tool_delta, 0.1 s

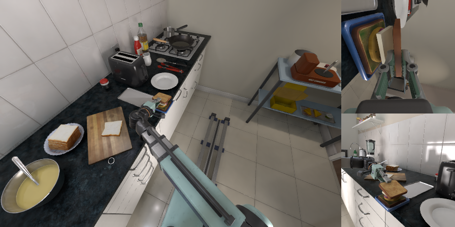R -77 588 569, 41 29 87, 12 -96 26, 12. Base. Camera 669, 0 78 62, 100 0 0

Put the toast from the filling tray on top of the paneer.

R500498501500500500499 B500500500
